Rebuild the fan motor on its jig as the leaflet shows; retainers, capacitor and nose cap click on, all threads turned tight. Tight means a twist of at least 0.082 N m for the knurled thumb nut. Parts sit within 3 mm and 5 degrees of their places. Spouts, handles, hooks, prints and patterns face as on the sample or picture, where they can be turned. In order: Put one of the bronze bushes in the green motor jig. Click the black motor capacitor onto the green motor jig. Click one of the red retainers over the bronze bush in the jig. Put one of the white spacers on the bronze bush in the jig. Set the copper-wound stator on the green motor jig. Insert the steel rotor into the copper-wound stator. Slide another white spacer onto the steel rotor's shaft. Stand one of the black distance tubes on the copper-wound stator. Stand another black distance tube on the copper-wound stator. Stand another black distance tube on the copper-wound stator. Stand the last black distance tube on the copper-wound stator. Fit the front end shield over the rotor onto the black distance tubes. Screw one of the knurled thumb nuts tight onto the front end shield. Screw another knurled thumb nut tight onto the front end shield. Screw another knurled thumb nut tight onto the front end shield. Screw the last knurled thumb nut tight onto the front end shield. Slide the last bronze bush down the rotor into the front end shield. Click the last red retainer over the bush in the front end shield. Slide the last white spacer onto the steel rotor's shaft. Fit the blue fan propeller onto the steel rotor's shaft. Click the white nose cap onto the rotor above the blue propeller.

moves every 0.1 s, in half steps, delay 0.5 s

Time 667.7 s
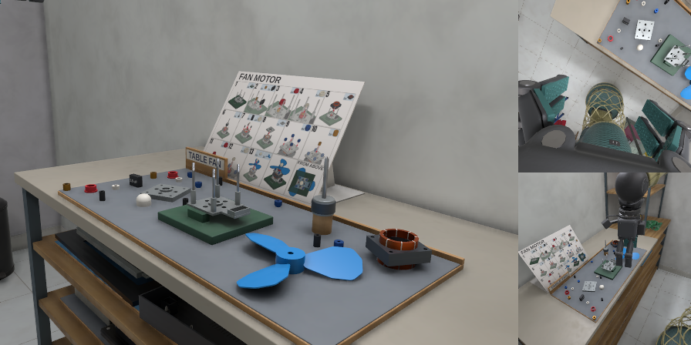C514 R394481458500600500586500449112e460400360

hold
R500508510500498500500
R502524524500494500500
R503542542500488500500
R506558558500484500460
R507568564500484500460e504542570
R505572564500484500460e504546570
R507574564502484500460e501546567
R507578562502484500460e499546565
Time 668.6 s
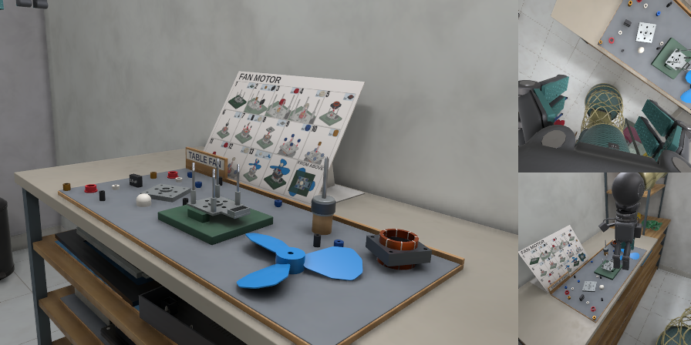C514 R394486463500600499589500454112e460402365

R506578560502484500460e499548563
R504582556502486500460e496550562
R505584552502488500463e496550558
R504586546502488500500e495550556
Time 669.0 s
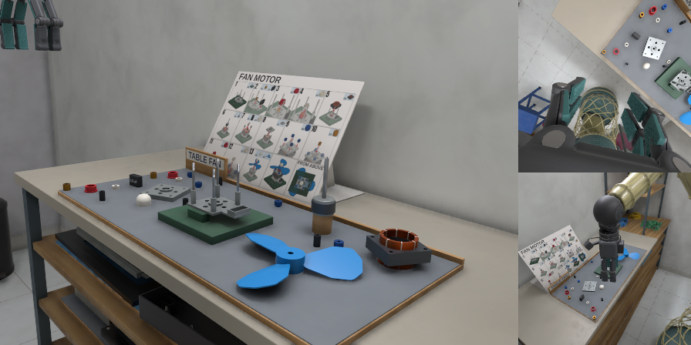C514 R396499475500600499593499464072e460409377

R505586540502490500500e498548547
R503584530502492500500e497544541
R501570520502494500500e497534531
R501552508e498522521
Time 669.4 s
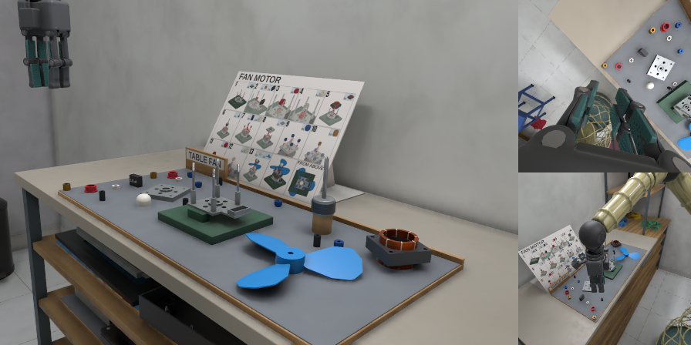C514 R397517488500600499597500474022e460420391

R498532502e500514512
R500514500e501506504
R500502500
hold
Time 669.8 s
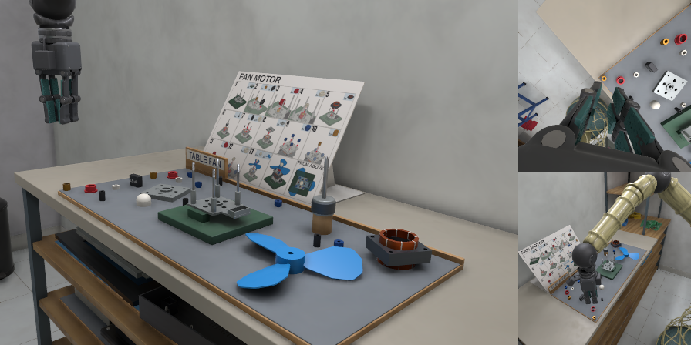C514 R398535496501600499598499481022e459431402

hold
hold
hold
hold
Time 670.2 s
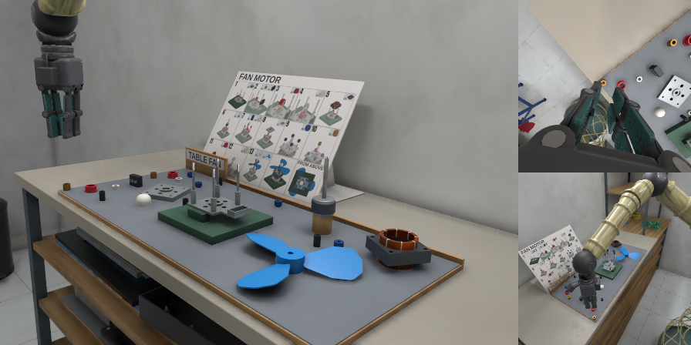C514 R398541497501600500598499482022e459434405

hold
R500524498
R500550498
R500574498e500530522
R502582498e501536526
R501572496e498530523
R500550498e497520517
R498524498
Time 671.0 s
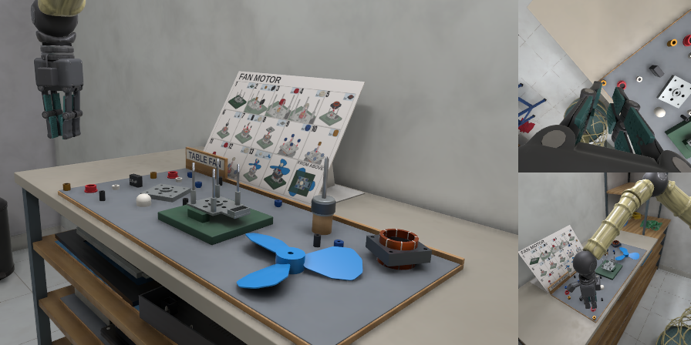C514 R398543496501600500598499482022e459435406

hold
hold
hold
hold
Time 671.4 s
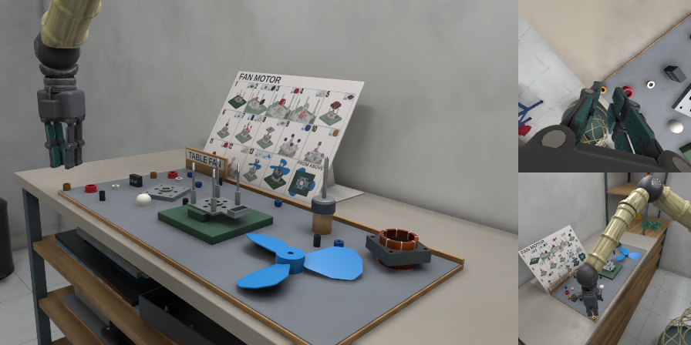C514 R398560496501600500598499482022e458442411

hold
hold
R498512502
R494526503
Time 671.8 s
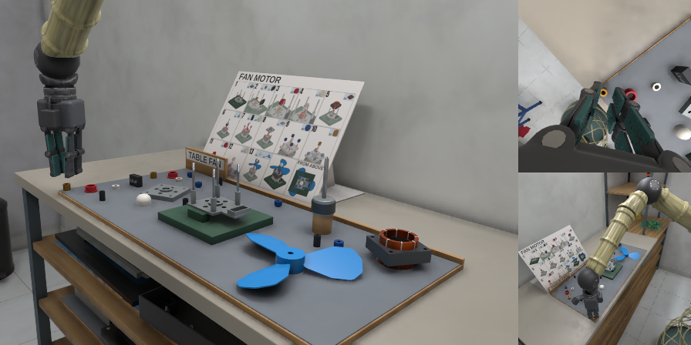C514 R398562496501600500598499482022e458442412

R496534503
R498530500
R500520498
R500510500
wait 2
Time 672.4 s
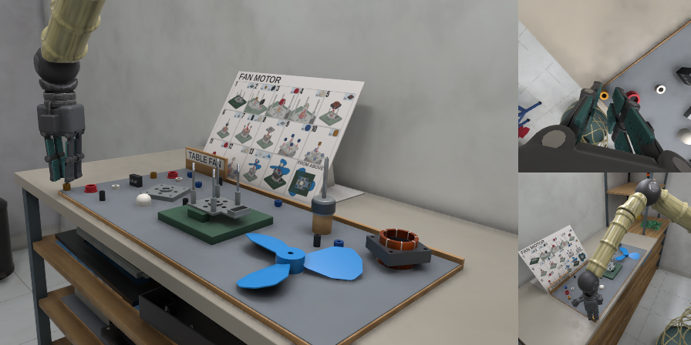C514 R397566496500600500598499482022e457444413

R500500498500498500487
hold
hold
hold
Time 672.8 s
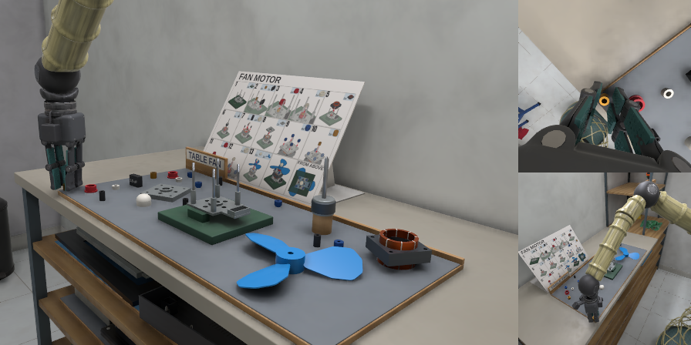C514 R397570496500600500598500482021e456446414

hold
hold
R500484500e505496495
R500468500e507488491
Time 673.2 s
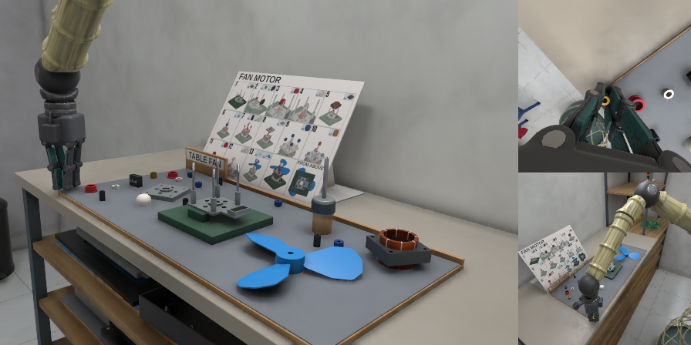C514 R397570496500600500599500483011e456446414

R508464497e510484486
R521466490e517482481
R543462480e537476467
R566454468500498500500e553468452
R578448460e561466443
R584446459498498500500e566466436
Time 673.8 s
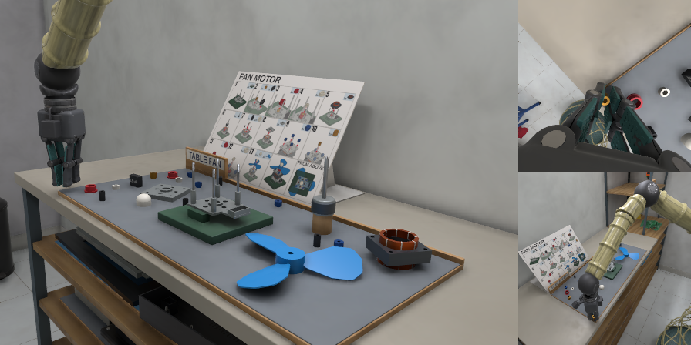C514 R397567496500600500599500483011e457445413

R586448459498498500500e564470434
R588450458498498500500e563474432
R590450456500496498500e563478430
R590452456e561480429
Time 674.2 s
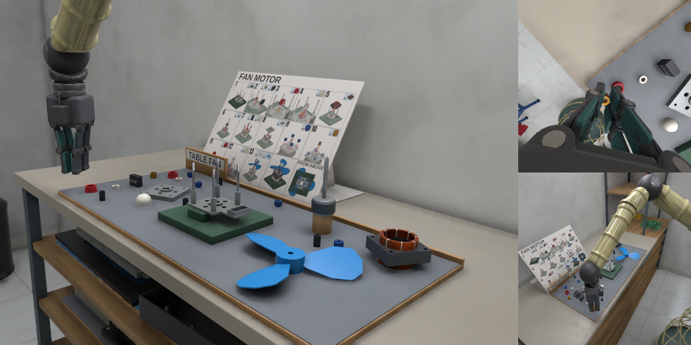C514 R406558492501600500599499483011e465439406

R592456458498498500500e558484427
R592460456498498500500e556490427
R594464455e554494428
R594468455498496498500e552498428
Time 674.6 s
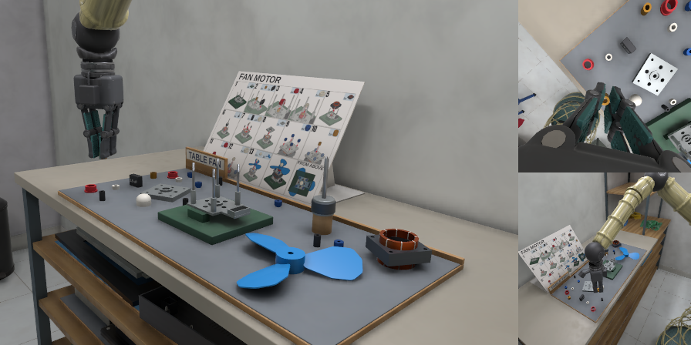C514 R425547483500600500599500485011e479432391

R596476455e552502428
R598486455e551508430
R596504455500498500500e550514437
R590524458500496500500e547522445
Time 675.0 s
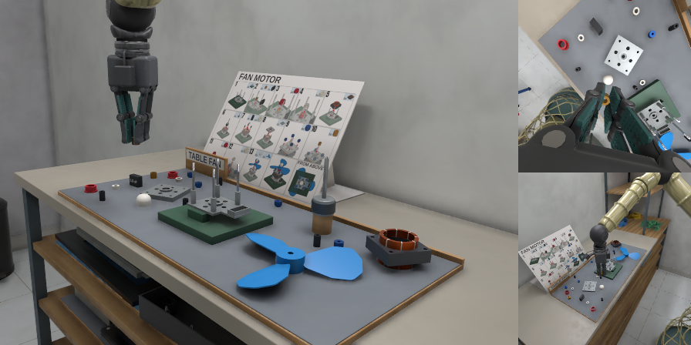C514 R445537474500600500599500487011e493429375

R573548467e539528465
R552570475e531532489
R528578487e520530509
R511576494e512528520
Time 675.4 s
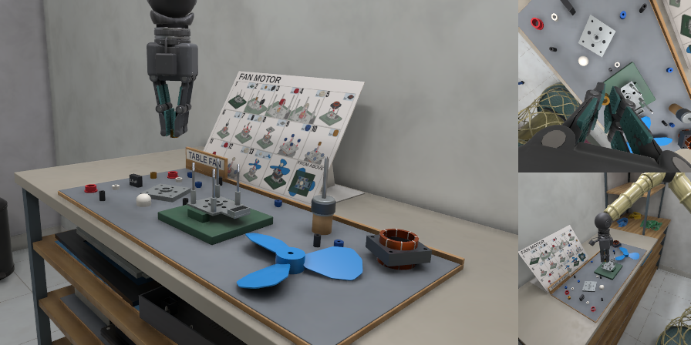C514 R468532463500600500599500489011e507430355

R502556500500500498500e505520519
R500534500
R498514500
hold
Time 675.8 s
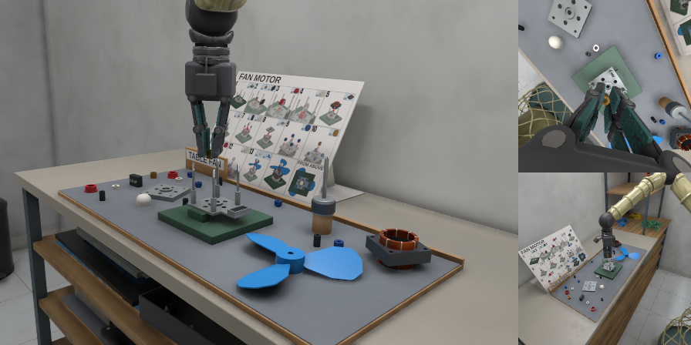C514 R482541456500600500600500491011e514435350

hold
hold
hold
hold
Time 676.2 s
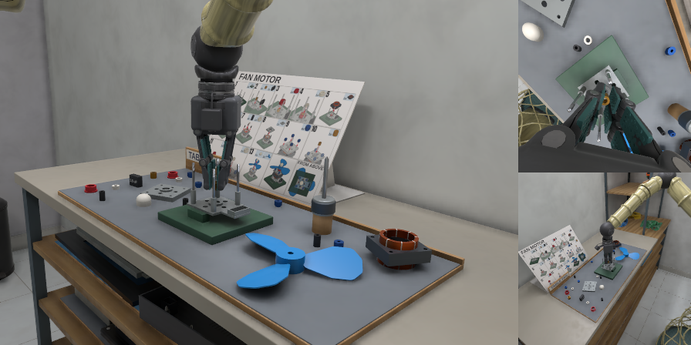C514 R484554456501600499600499491011e516440354

R498498500
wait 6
R500508500
R500518498
R500524498
R500522500
R500518500
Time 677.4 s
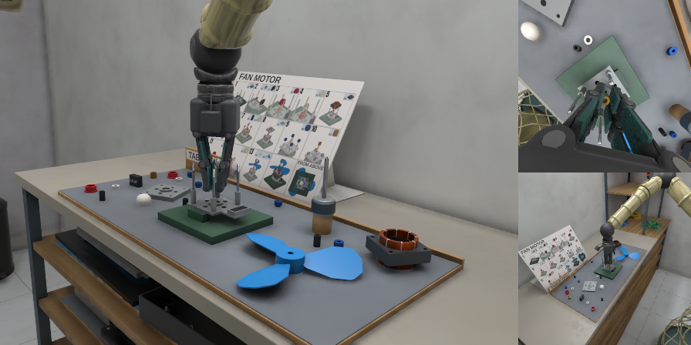C514 R483555456501600500600499491011e515440354

R500512500
hold
hold
hold
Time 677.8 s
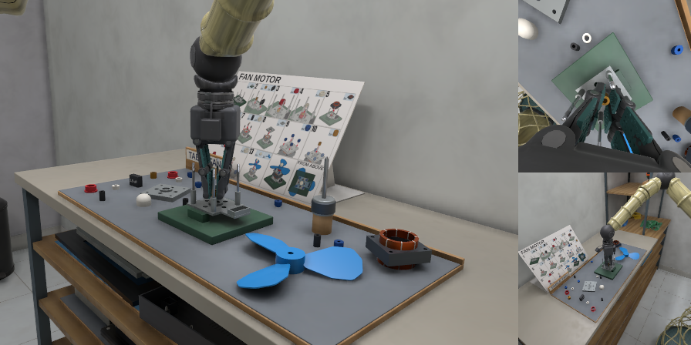C514 R484558455501600500600499491011e516441355

R498500500500500500509
hold
hold
hold
hold
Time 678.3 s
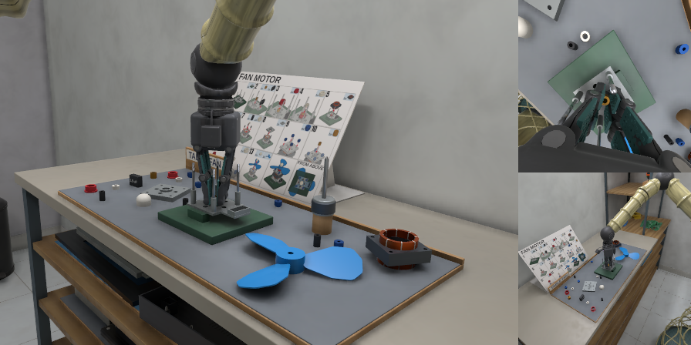C514 R484561455501600500600499491011e516442357

hold
R500486500
R500468500e503494483
R498440500e502486475
R496420501500498500500
R486408513500492500500
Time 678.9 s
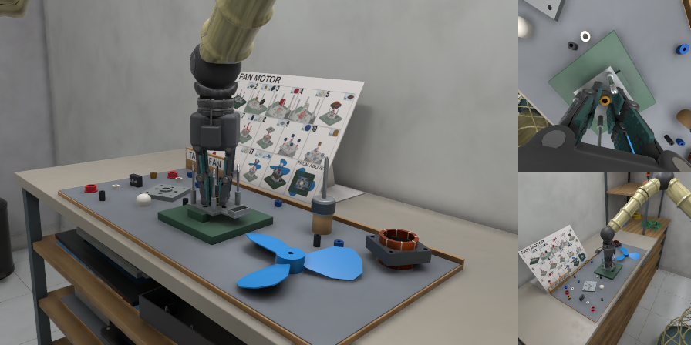C514 R484561455501600500600499491020e516442357

R474410525500486500500e482474499
R461430543498478500500e480486524
R451454555498472500500e474496547
R440480565498468500500e471506564
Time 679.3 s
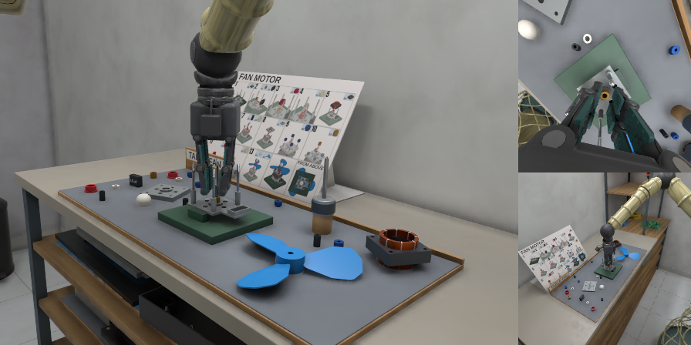C514 R483551456501600500600499491020e515438352

R435498568500466500505e470514572
R435514568500464500500e471520576
R437522568500464502500e471526576
R437532570502464502500e469532576
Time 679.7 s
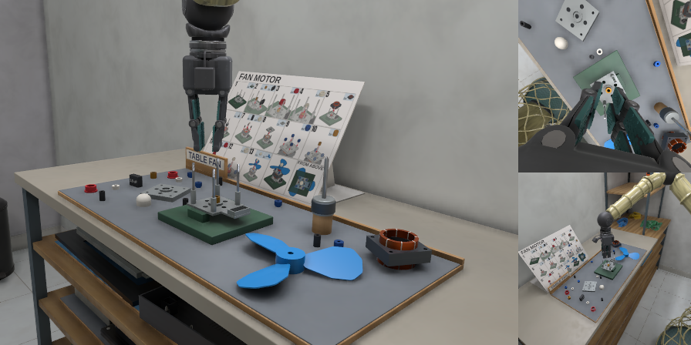C514 R478535461501600500600499501020e512434353

R437538568502464500500e467536577
R437544568502466500500e465540579
R437548568502466500500e465544577
R436552566500466500500e462550576
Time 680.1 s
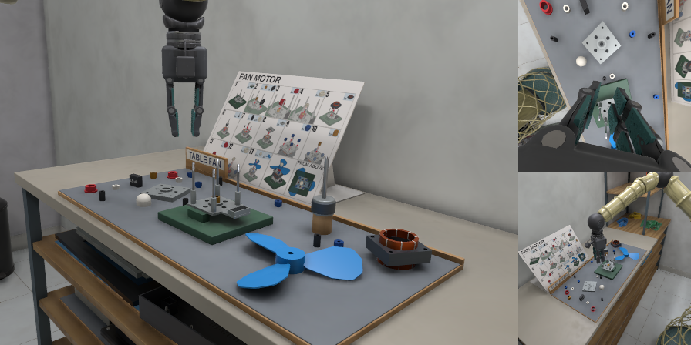C514 R465534475501600499596500526025e505437369

R440556563500466500500
R445556560502468500500
R452552553502472500500
R464542539502480502500
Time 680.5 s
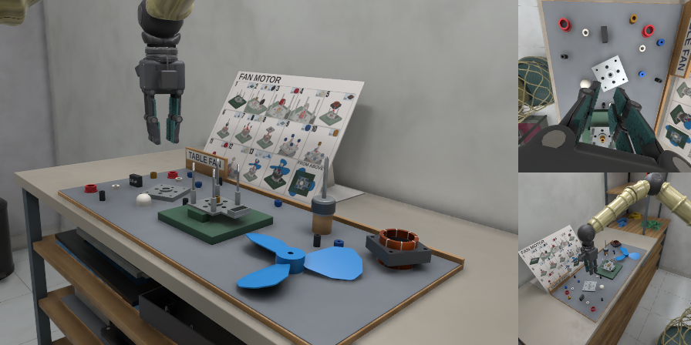C514 R451542490500600499586500551025e497444386

R477532522502488502500e488530524
R492516510502494500500e498518511
hold
hold
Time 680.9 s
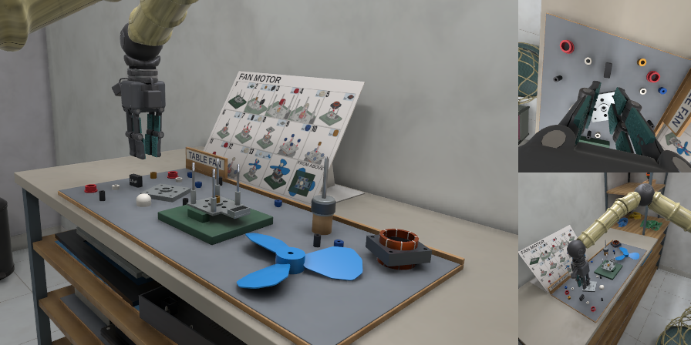C514 R438553504501600499570501571025e488455402

hold
hold
hold
hold
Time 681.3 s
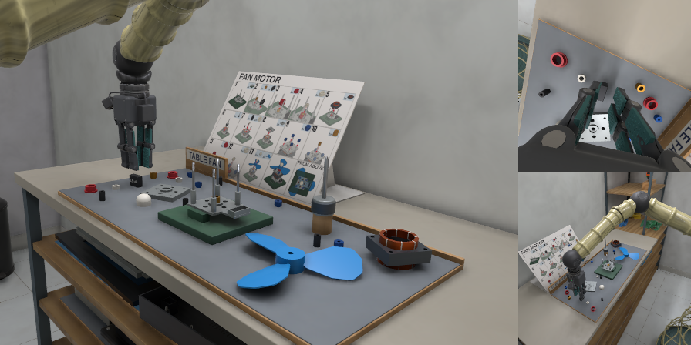C514 R432560510500600499562501579025e484462409

R502500498
hold
R500500500
hold
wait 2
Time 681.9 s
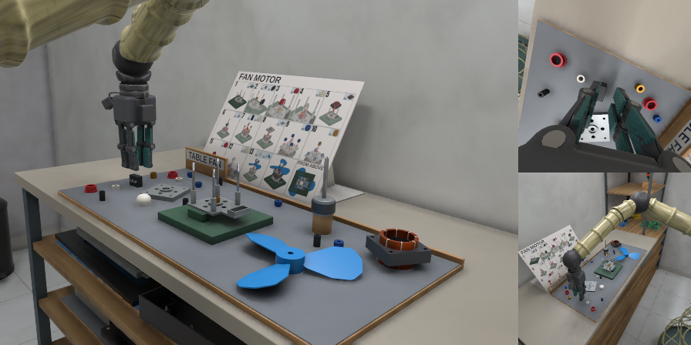C514 R432560510500600500562500579025e484462409

hold
hold
R497512494
R494524491
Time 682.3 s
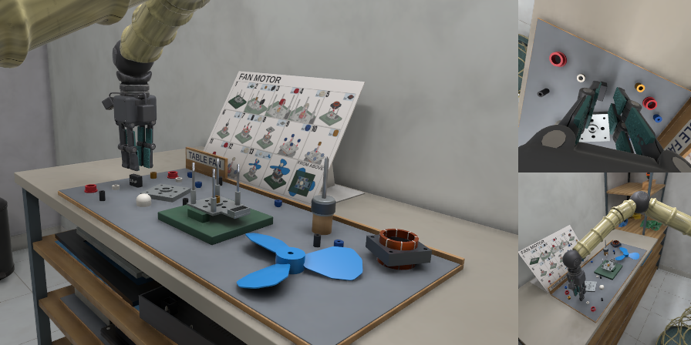C514 R433560510500600500562500579025e484462409

R495532495
R498530498
R500522500
R500510500
R500502500
R500500500500500500482
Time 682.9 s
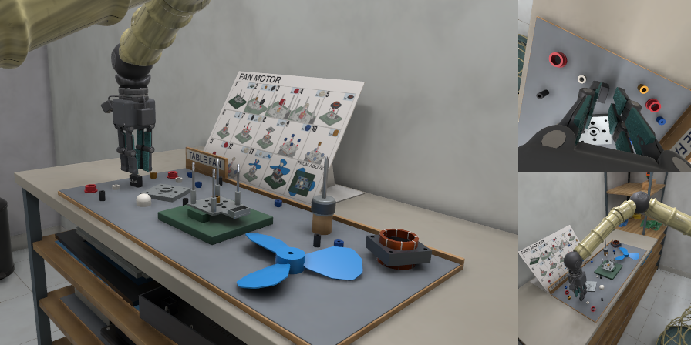C514 R432563509500600500562500579025e484462409

hold
hold
hold
hold
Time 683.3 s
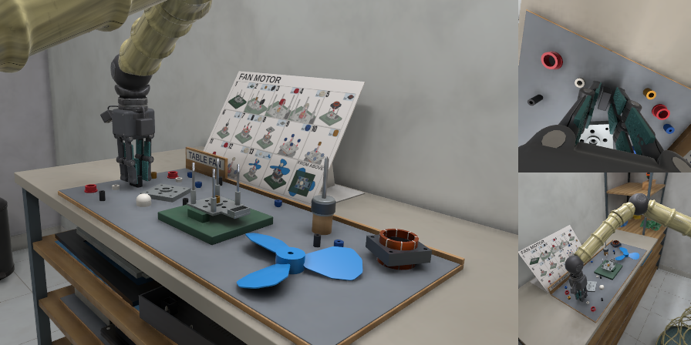C514 R432568508500600499562500579025e484464410

hold
R500488498
R503474495500504500500e508488488
R519464480500514500500e518476475
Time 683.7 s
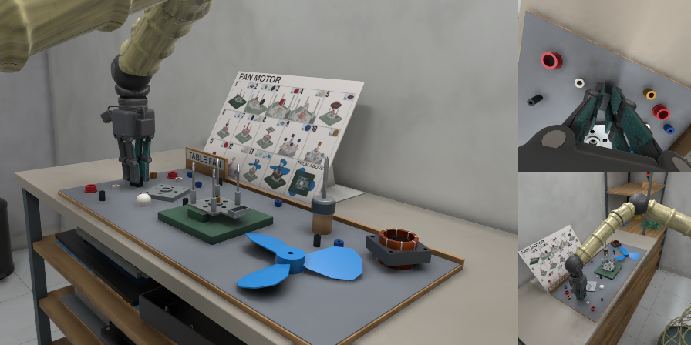C514 R432568508500600499562500579013e484464410

R536460463500526500500e527462459
R550450447500538500500e537448443
R558442437500546500500e541442432
R563440432498550500500e540440424
R567442431498550500500e537442421
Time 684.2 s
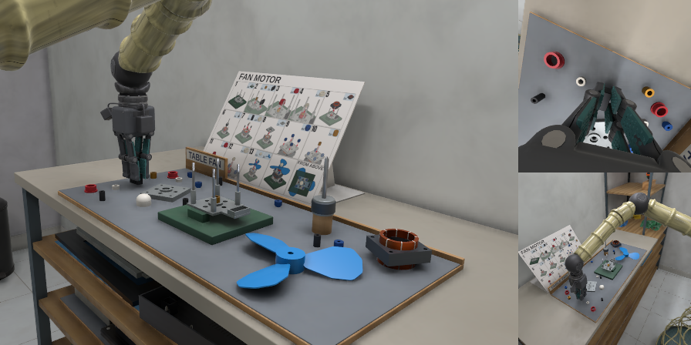C514 R432565508500600500563500578013e485463409

R567444431498550500500e535446419
R569446429498552500500e532448417
R569450429498554500500e528452416
R569452429498554500500e526456414
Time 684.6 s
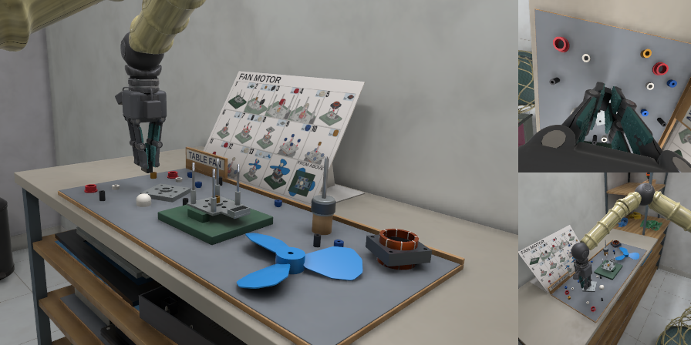C514 R442555498500600501581499559013e492452397

R571456427498554500500e523458413
R574460424498556498500e521460411
R576468422498556498500e519466411
R574478422498556500500e518472414
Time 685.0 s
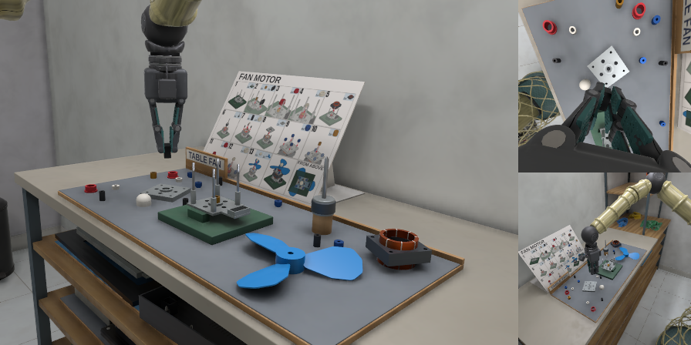C514 R457543483500600500597500524013e500440379

R574496424498556500500e517480420
R573516428498554500500e514488431
R559546443498544498500e514500455
R541568458500532498500e515510481
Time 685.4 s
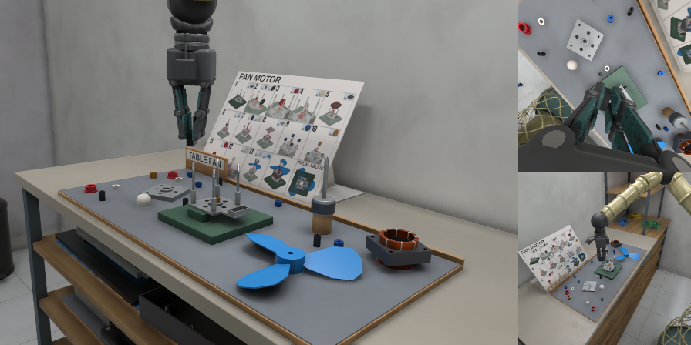C514 R475532465500600500597500477013e507429354

R523580478500518498500e514516508
R508578490500508500500e510520523
R502556498e506516521
R500534500e504512513
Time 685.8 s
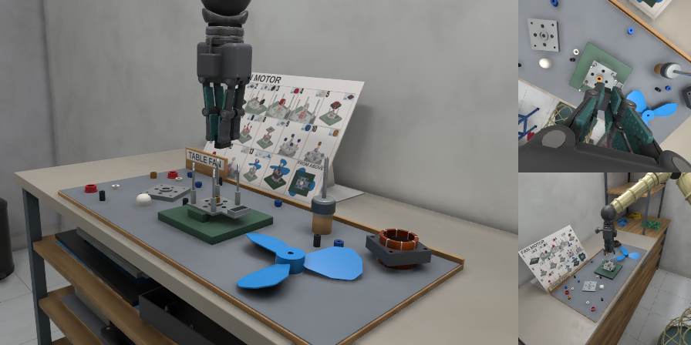C514 R489532451499600500583501444013e510427342

R500514500e501506508
Re500502502
hold
hold
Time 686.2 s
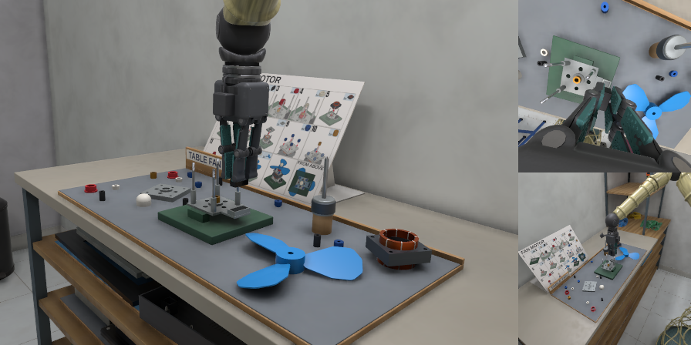C514 R495548444500600500573500432013e513430342

hold
hold
R498498500
hold
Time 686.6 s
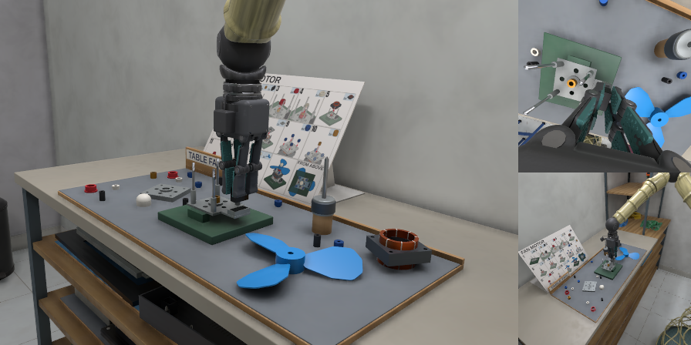C514 R495553444500600500573500431013e514432343

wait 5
R498508500
R498514500
R500518500
R500516500
R498516500
R498514500
R498510500
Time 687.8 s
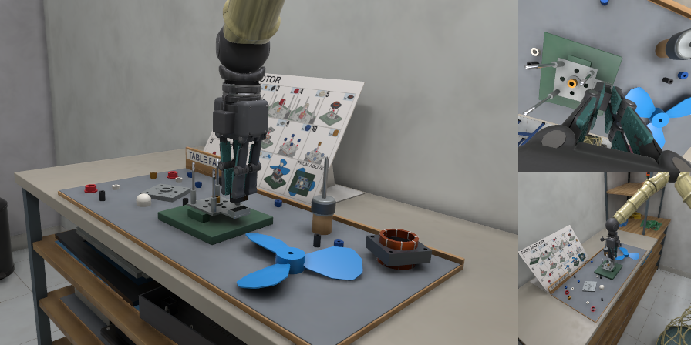C514 R495554444500600500573500431013e513432344

Re504506501
hold
hold
R498510500
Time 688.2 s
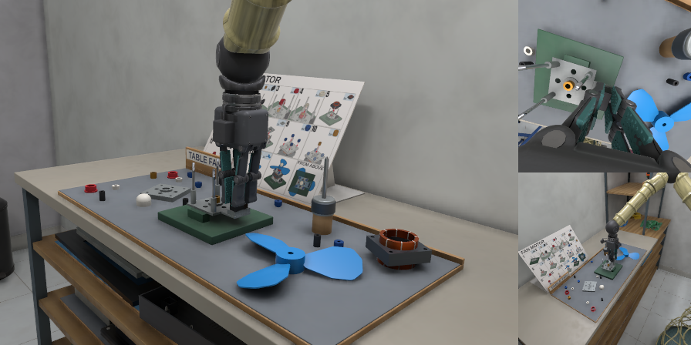C514 R495557444500600500573500432013e514433346

R498518500
R498522500
R498526500500500500500
R500528500
